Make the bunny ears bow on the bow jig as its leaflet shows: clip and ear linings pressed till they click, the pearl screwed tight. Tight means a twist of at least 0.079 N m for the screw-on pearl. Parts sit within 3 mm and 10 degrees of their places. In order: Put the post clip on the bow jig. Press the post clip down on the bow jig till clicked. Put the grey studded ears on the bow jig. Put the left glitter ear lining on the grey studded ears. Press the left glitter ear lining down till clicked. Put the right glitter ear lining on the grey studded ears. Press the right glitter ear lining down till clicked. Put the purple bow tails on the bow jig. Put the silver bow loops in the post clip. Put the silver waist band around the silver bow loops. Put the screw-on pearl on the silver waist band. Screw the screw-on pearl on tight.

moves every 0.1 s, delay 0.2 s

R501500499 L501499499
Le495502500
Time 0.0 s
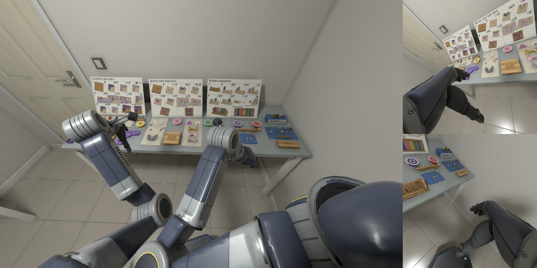C547 R535620322491600505596507526096t515488623i521606624m504606625r487607622l472604602e479593246 L421606344504599511544508411096t515512623i521394624m504394625r487393622l472396602e462614276

Le489505498
R500499499 Le485506497
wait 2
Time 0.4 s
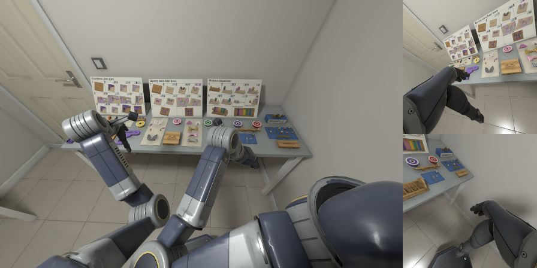C547 R535620322491600505596507526096t515488623i521606624m504606625r487607622l472604602e479593246 L421606344504599511544508411096t515512623i521394624m504394625r487393622l472396602e458616276

hold
hold
B503501499
B509503496
B516505493
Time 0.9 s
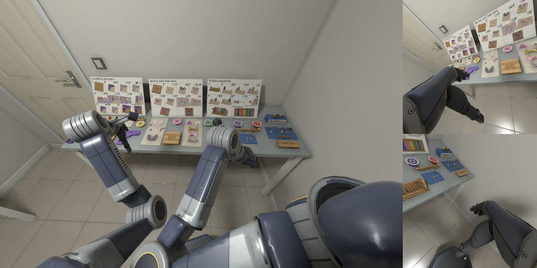C547 R535620322491600505596507526096t515488623i521606624m504606625r487607622l472604602e479593247 L421606344504599511544508410096t515512623i521394624m504394625r487393622l472396602e458616276

B523506491
B529508488
B536510485
B542512482
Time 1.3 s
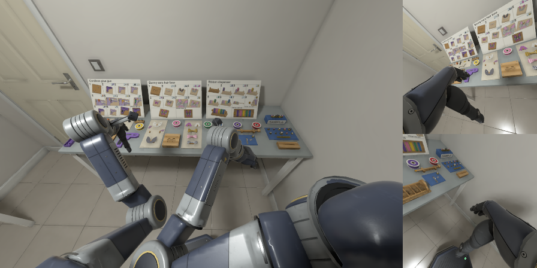C547 R535620322491599505596507526096t515488623i521606624m504606625r487607622l472604602e479593247 L421606345504599511544508411096t515512623i521394624m504394625r487393622l472396602e458616276

B546513481
B550514479
B554515478
B556516476
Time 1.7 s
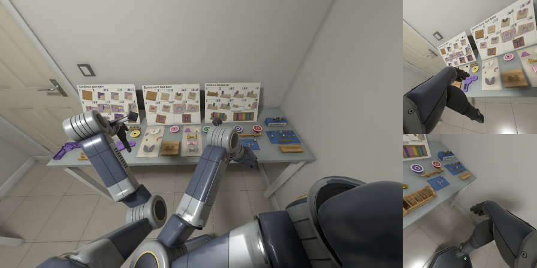C547 R535620322491600505596507526096t515488623i521606624m504606625r487607622l472604602e477593250 L421606345504599511544508411096t515512623i521394624m504394625r487393622l472396602e457616279

B558516476
B559516475
B559516476
B557516476
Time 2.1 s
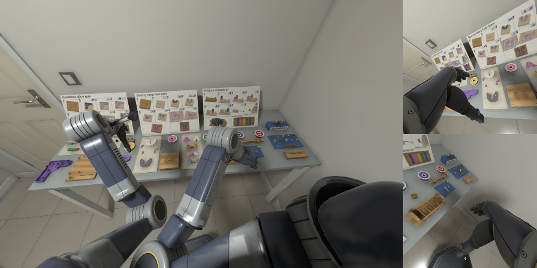C547 R535620322491600505596507526096t515488623i521606624m504606625r487607622l472604602e479593247 L421606344504599511544508411096t515512623i521394624m504394625r487393622l472396602e458616276

B556515477
L501499498 B553515478
B549514479
B544513481
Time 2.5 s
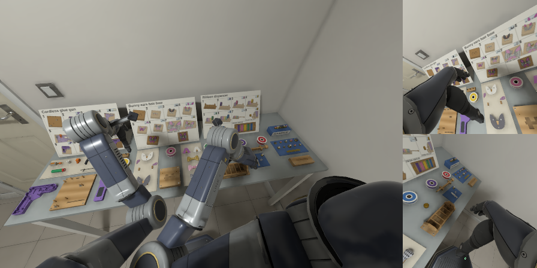C547 R535620322491600505596507526096t515488623i521606624m504606625r487607622l472604602e479593246 L421606344504599511544508410096t515512623i521394624m504394625r487393622l472396602e458616275

B539511484
B534510486
B528508488
B521506491
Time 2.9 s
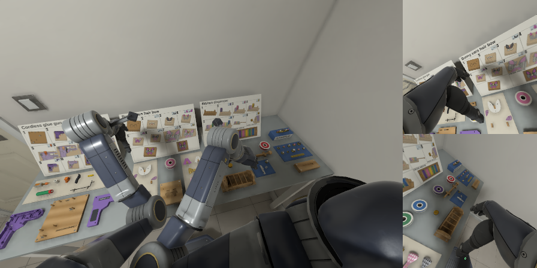C547 R535620321492600505596507526096t515488623i521606624m504606625r487607622l472604602e479593247 L421606344504599511544508410096t515512623i521394624m504394625r487393622l472396602e458616276

B513504494
B506502497
hold
hold
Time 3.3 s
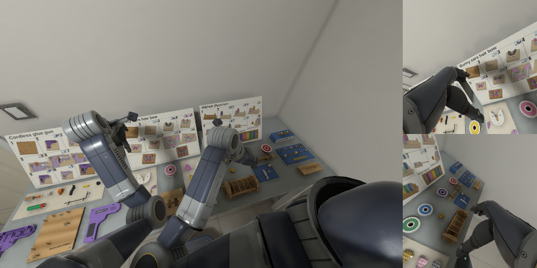C547 R536620321492600505596507526096t515488623i521606624m504606625r487607622l472604602e479593245 L421607343504599510544508410096t515512623i521394624m504394625r487393622l472396602e458616274

hold
hold
hold
hold
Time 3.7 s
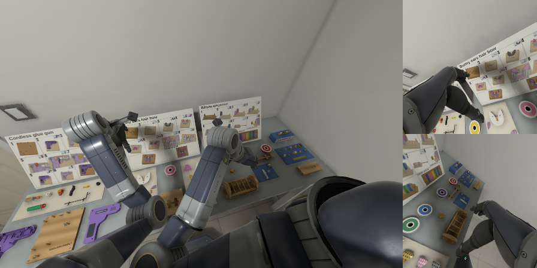C547 R535620322491599505596507526096t515488623i521606624m504606625r487607622l472604602e479593247 L421606344504599511544508410096t515512623i521394624m504394625r487393622l472396602e458616276

hold
hold
hold
hold
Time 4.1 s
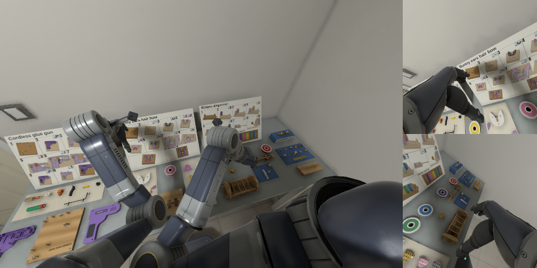C547 R535620322491600505596507526096t515488623i521606624m504606625r487607622l472604602e479593246 L421606344504599511544508411096t515512623i521394624m504394625r487393622l472396602e458616275

R501503500e500503501 L500503500e500503500
R501511499e500511501 L500510499e500510500
R501518499e500518501 L501517499e500518500
R500521499e500521501 L501520499e500521500
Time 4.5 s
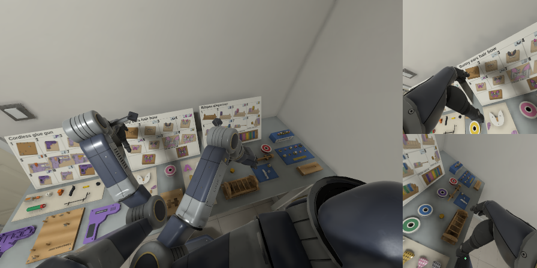C547 R535621322491600505596507526096t515488623i521606624m504606625r487607622l472604602e479593246 L420607344504599511544508410096t515512623i521394624m504394625r487393622l472396602e458616275

R500519499e499520501 L501519499e500520501
R501513499e499514502 L501513499e500515502
hold
hold
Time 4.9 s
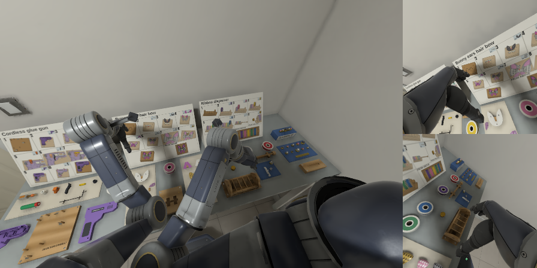C547 R535620322492600505596507526096t515488623i521606624m504606625r487607622l472604602e479593246 L421606344504599511544508410096t515512623i521394624m504394625r487393622l472396602e458616275

hold
hold
R500500499
hold
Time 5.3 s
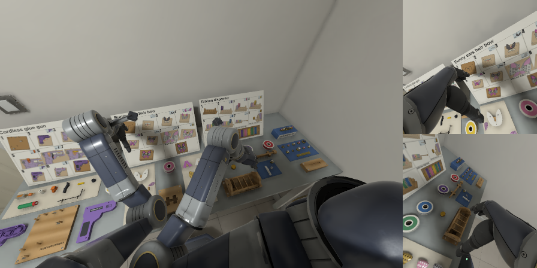C547 R535620322491600505596507526096t515488623i521606624m504606625r487607622l472604602e479593247 L421606344504599511544508411096t515512623i521394624m504394625r487393622l472396602e458616276

Ri499500500m500490500r500497501
Ri497500500m500466493r500476499l501488505
Ri495500500m501445471r501442481l504457504
Ri495500500m502451457r502440455l507437480
Rm502473462r503462450l506450456
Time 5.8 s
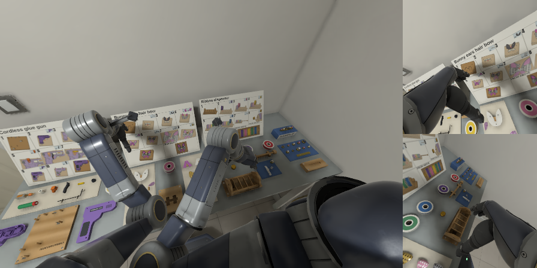C547 R535620322491600505596507526085t515488623i518605624m505570616r487577620l473587608e479593246 L421606344504599511544508410096t515512623i521394624m504394625r487393622l472396602e458616276

Rm501492480l503478458
Rm501498493r501499489l500498476
Rm500500495r500500498
Rm500500496r500501496l500501496
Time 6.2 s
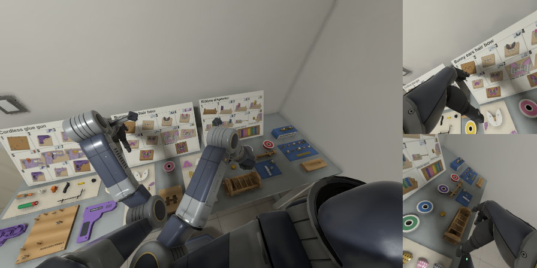C547 R535620322491600505596507526072t515488623i515605624m506543579r490539570l479538563e479593246 L421606344504599511544508410096t515512623i521394624m504394625r487393622l472396602e458616276

Rm500500497
hold
hold
hold
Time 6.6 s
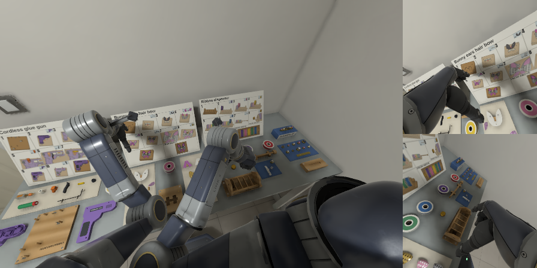C547 R535620322491600505596507526072t515488623i515605624m506543575r490540567l478539560e479593246 L421606344504599511544508410096t515512623i521394624m504394625r487393622l472396602e458616276

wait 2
R501500500501498500500t500501500i500498501 L500500498
R500501502503488499500t500509502i500485502 L498501493501503501500
R500502505505476498500t500512501i500483499 L496503486501507502500
R500503507506466497500t500514500i500487497 L493506475501513504500
R500504509508460496500t500511495i500490487 L490510464502519506500
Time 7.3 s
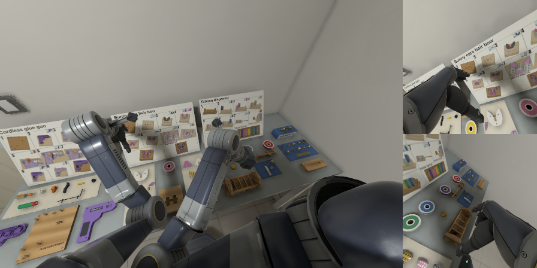C547 R535621323492599507590504544057t515495625i515592626m506543575r490540567l478539560e481596242 L419607341503599511539509409096t515512623i521394624m504394625r487393622l472396602e457618274

R499504510509457495500t500511489i501489484 L485513454502524508500
R499503510509457494500t500512484i501491487 L483515447501527510500
R500503511509457493500t500508488i500497494 L482516444501529511500
R500503510509459493500t500505492 L483516446500529510500
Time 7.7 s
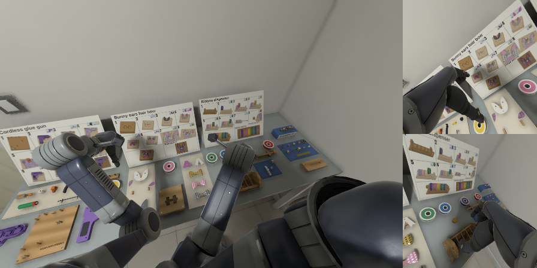C547 R535623328493599514547491588034t516512614i516577609m506543575r490540567l478539560e491608239 L413613323495599514505515401096t515512623i521394624m504394625r487393622l472396602e450626263

R501502507507468494500t500502498i500499499m500500499r500500499 L487512459499522508500
R501502505505478496500t501505499i501495498m500500497r500500497l501500498 L492507473499514505500
R500502504503484497500t500501499i500499500m500501500r500500499l501500500 L493505479499511504500e484505485
R500502503503485497500i500501501m500500501r500500501 L493505480499510504500e475508473
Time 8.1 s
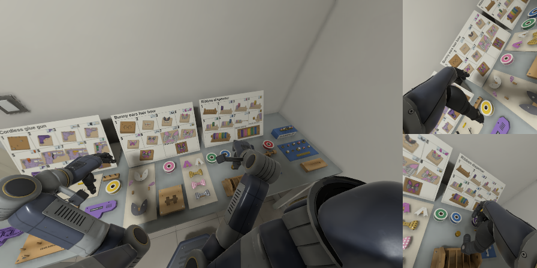C547 R535623332494598520502480598028t516517607i516576607m506543574r490540566l478539559e505622244 L407617306488598517472514405096t515512623i521394624m504394625r487393622l472396602e444630255

R500502503503485497500l500500501 L493506479499510504500e475508468
R500501503503485497500 L494506479499510504500e479505470
R500501503503486497500 L494506480499510503500e482503472
R501502503502486496500 L494506481499510503500e484501473
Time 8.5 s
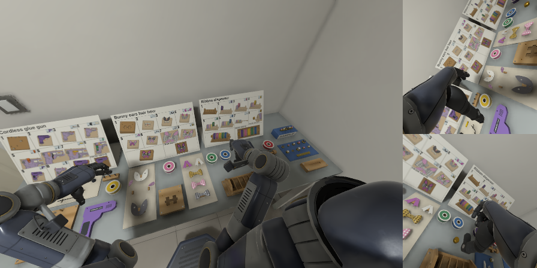C547 R534624335494597524476476594027t516518606i516576608m506543574r490540566l479539559e514628248 L403620297484597519455510411096t515512623i521394624m504394625r487393622l472396602e434633243

R501501503503486496500 L494505480499509504500e486500473
R501501503503486497500 L494505480499509504500e487499473
R500501503503486497500 L494505480499510504500e488498474
R500502503502485496500e531508507 L494505481499509504500e490498476
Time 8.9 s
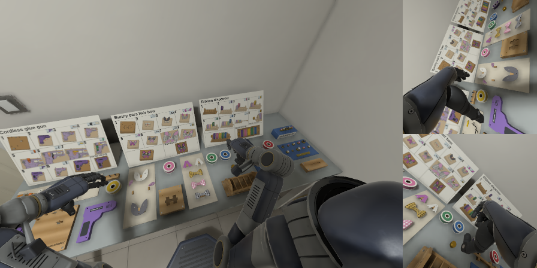C547 R534625336495596526455474585027t516518606i516576608m506543574r490540566l479539559e525632251 L400623289482596520442506419096t515512623i521394624m504394625r487393622l472396602e428633231

R500502503503484495500 L495505483499507503500e492497479
R501503503503484495500 L496504485498507503500e492497482
R500501504503484495500 L496504486498507503500e493496483
R500500504503484495500 L495504486499506503500e494496483
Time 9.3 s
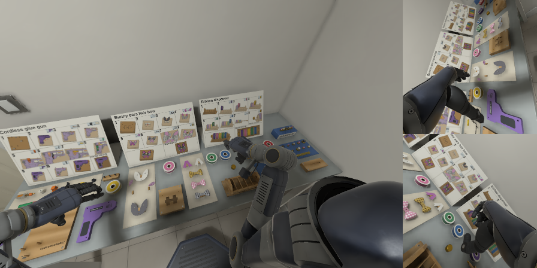C547 R534626338495596528437475573027t516518606i516576608m506543574r490540566l479539559e531634256 L398625282480596521433502426096t515512623i521394624m504394625r487393622l472396602e424632222

R500501504504482494500 L496503486499506503500e495496484
R501502505504479493500 L497502487499506503500e495496485
R501501505503481494500 L498502490499505502500e497497489
R501500503502489497500 L499501495e498498495
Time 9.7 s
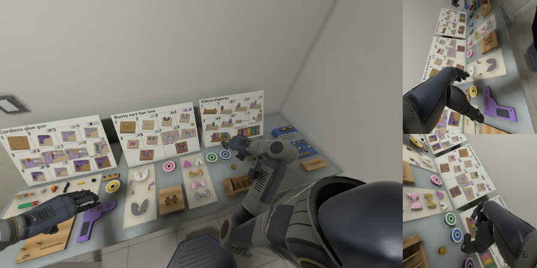C547 R534626340496595532418478552027t516518606i516576608m506543574r490540566l479539559e526631268 L396626277477595522426497433096t515512623i521394624m504394625r487393622l472396602e422630215

L500500498
hold
R501500498500500500500
R501500499
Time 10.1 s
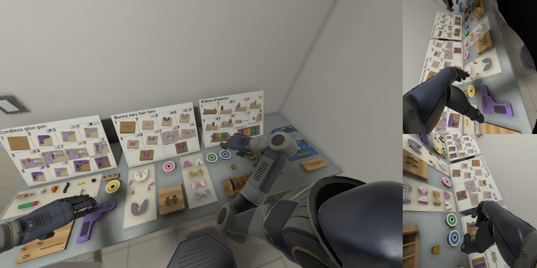C547 R534627341495594534410481539027t516518606i516576608m506543574r490540566l479539559e525630272 L395627275477595522424496435096t515512623i521394624m504394625r487393622l472396602e422630213

hold
hold
hold
hold
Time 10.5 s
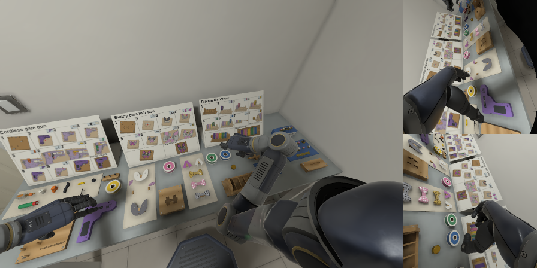C547 R534627341495594534410481539027t516518606i516576608m506543574r490540566l479539559e525630272 L395627275477595522424496435096t515512623i521394624m504394625r487393622l472396602e422630213

hold
R501499498 L501499498
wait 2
R501500499
hold
R502499499t501504500i500496500
R505496499500499498500t501512500i501488500
R509494500499498497500i501488500e504498515 L501499499
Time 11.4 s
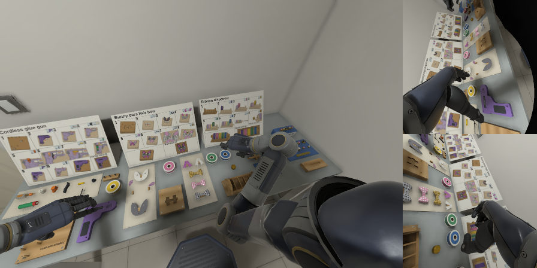C547 R534627341495594534410481539027t516518606i516576608m506543574r490540566l479539559e525630272 L395627275477595522424496435096t515512623i521394624m504394625r487393622l472396602e422630213

R517497500499496496500t501508500i501493500e521503511
R523503500499495494500t501504500i501495500e537507504
R525507499499494494500t501504500e542507498
R530511498500493494500t500497499i501495498m500500499r500500499e539505496
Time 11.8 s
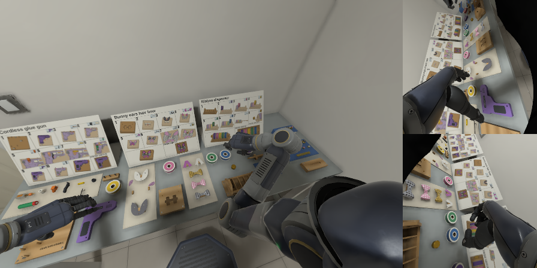C547 R541626341500595532407488535009t517530607i518564608m506543574r490540566l479539559e534631276 L395627275477595522424496435096t515512623i521394624m504394625r487393622l472396602e422630213

R535516498500492493500t500497500i500499500m499500500r500500499e536503494
R538519498501491493500t500500499i500497499m499500500e533502494
R542521499501490494500t501509497i501492497m500500498r500500498l500500498e532500495
R544523499500489495500t500503500i500501500m501500500r500500501l500500501e533497496
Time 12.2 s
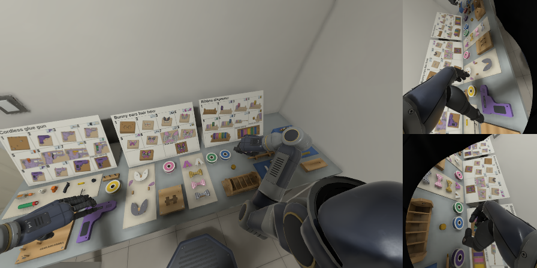C547 R553631341505595532403497525008t518529606i518561607m506543574r490540566l479539559e549633274 L395627275477595522424496435096t515512623i521394624m504394625r487393622l472396602e422630213

R545525499498488497500r500500501l500500501e537494497
R545526500494488498500e542491500
R544527500490489500500e547485504
R542529501485489502500e550478510
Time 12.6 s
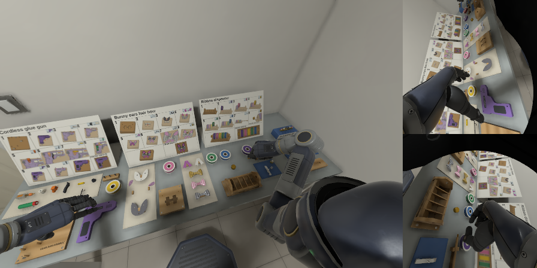C547 R574644341504596529400503505005t518532606i518561607m507543574r490540566l479539560e566630273 L395627275477595522424496435096t515512623i521394624m504394625r487393622l472396602e422630213

R539530501483489504500e547473516
R531529501484491504500e538472518
R521525500487495503500e524476518
R510518499493498501500e510488511
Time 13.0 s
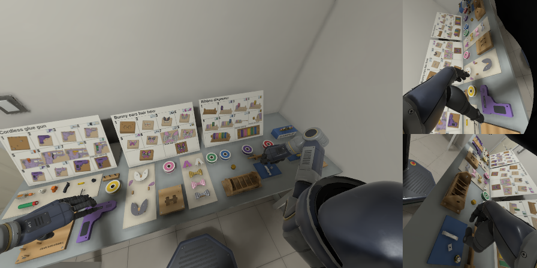C547 R589655340497600509401498490005t518532606i518561607m507543574r490540566l479539560e585619278 L395626275477595522424496435096t515512623i521394624m504394625r487393622l472396602e421630213

R502511499498499500500
R499505498
hold
R500500499
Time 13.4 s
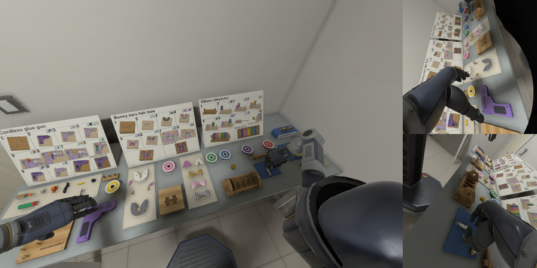C547 R593663340494600499401494487005t518532606i518561607m507543574r490540566l479539560e588616281 L395627275477595522424496435096t515512623i521394624m504394625r487393622l472396602e421630213

hold
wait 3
R499499499
R498499499
hold
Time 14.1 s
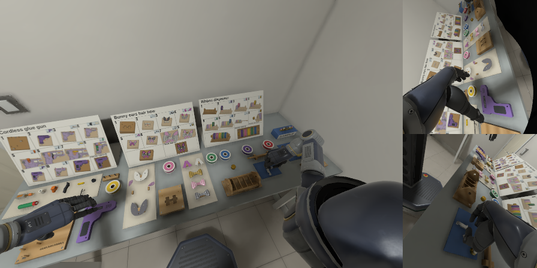C547 R593663340495600499401495487005t518532606i518561607m507543574r490540566l479539560e588616281 L395627275477595522424496435096t515512623i521394624m504394625r487393622l472396602e421630213

hold
R498507498500499500500
R496514497500497500500
R496516497
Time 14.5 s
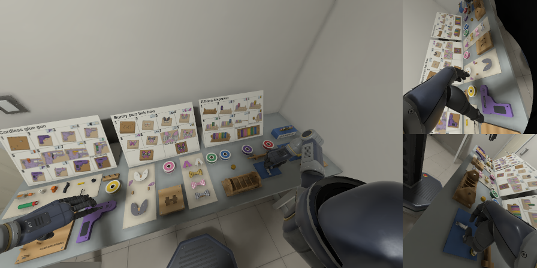C547 R592664340495600499401495486005t518532606i518561607m507543574r490540566l479539560e587616281 L395627275477595522424496435096t515512623i521394624m504394625r487393622l472396602e421630213

R497513498500498500500 L500500499
R498510499
R499508499t500504500i500497500
R500504499t500505500i500496500
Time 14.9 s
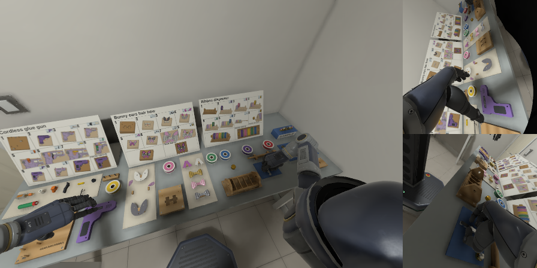C547 R591671339495600499402494483005t518532606i518561607m507543574r490540566l479539560e586617281 L395627275477595522424496435096t515512623i521394624m504394625r487393622l472396602e422630213

Ri500496500
Ri500496500
Ri500498500
Rt500498499
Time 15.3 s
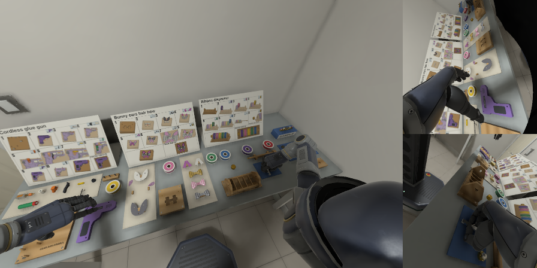C547 R591671339495600499402495483000t518535606i518557608m507543574r490540566l479539560e586617281 L395627275477595522424496435096t515512623i521394624m504394625r487393622l472396602e422630213

Rt500501498i500497498m500500498r500500498l500500498
Rt501503497i501495497m500500497r500500497l501500497
R500499499t501504498m500500497
R500495499t501505498i501495498m500500497r500500497l501501497
R500490499t500506498m500500497r500500497
R499482499501500500500m500500497r500500497l500500498
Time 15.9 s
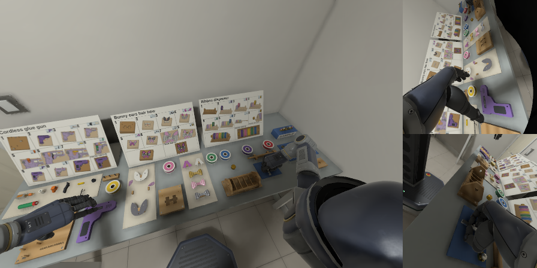C547 R591670339495600499402495483000t518535605i519556607m507543570r490540562l479540556e586617281 L395627275477595522424496435096t515512623i521394624m504394625r487393622l472396602e421630213

R496474498501499500500i501495498m500500497r500500497l500500498
R486463495504495500500i501494497m500500497l500500498e505501489
R474455491507490500500t501506498m500500497r500501497l500501498e515498479
R460458484510485500500e515498474
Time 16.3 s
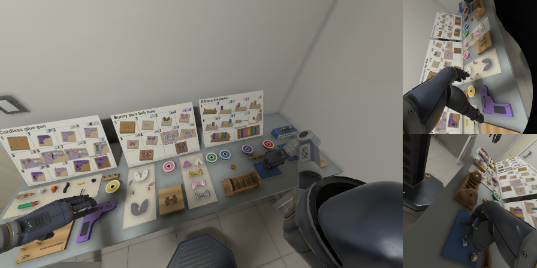C547 R587657338495600504403496478000t517536606i519556608m507543566r491540559l479540553e587618278 L395627275477595522424496435096t515512623i521394624m504394625r487393622l472396602e421630213

R450465480512482500500m500501498l500501498e509501476
R444473480512480499500r499501498e508499481
R442480480511478498500e513492488
R441485480510478498500e519485496
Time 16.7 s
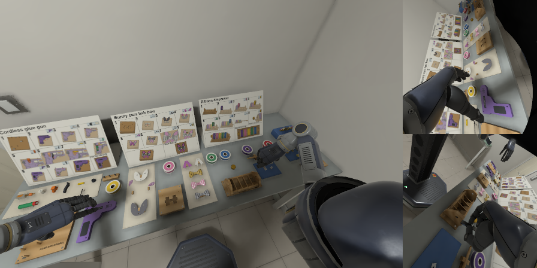C547 R565643332495598520413505452000t518536606i519556608m507544564r490541557l478541551e592617269 L395627275477595522424496435096t515512623i521394624m504394625r487393622l472396602e422630213

R440489479509478497500m500501499r500502499l500501499e523477507
R439493478507478496500e519474522
R438495479506478496500e504482535
R438498480504478495500e487492546
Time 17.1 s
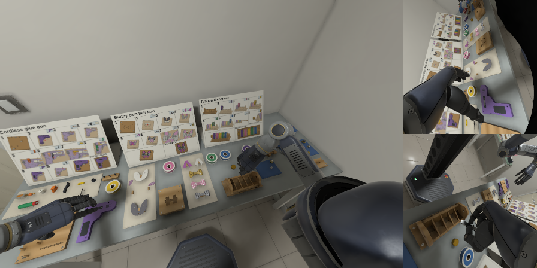C547 R542639324493596529431516430000t518536606i519556608m507545563r490543556l478542551e600608272 L395627275477595522424496435096t515512623i521394624m504394625r487393622l472396602e421630213

R438500480502477494500e474494554
R439503480499477494500e463493558
R440505481498478493500
R440508481496479493500
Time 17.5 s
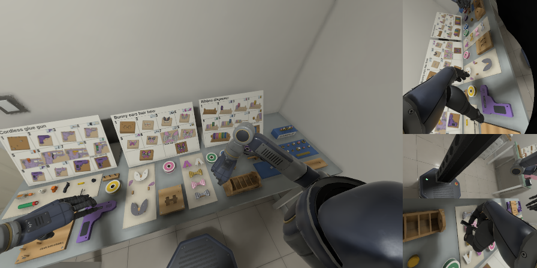C547 R515639316492595529460523411000t518536606i519556608m507545563r490543555l478542550e590605295 L395627275477595522424496435096t515512623i521394624m504394625r487393622l472396602e422630213

R440510481494478494500
R440514482492478494500
R441519483491479494500e425490524
R445525484490479495500e426491513
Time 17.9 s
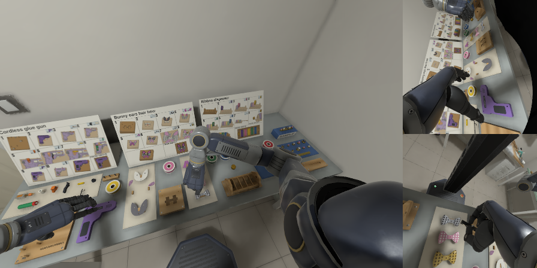C547 R489644308496598518494517402000t518536606i519556608m507545563r490543555l478542550e562602315 L395627274477595522424496435096t515512623i521394624m504394625r487393622l472396602e422630213

R450531485490481496500e429495501
R463534489492486498500
R477534493494491499500
R491527497
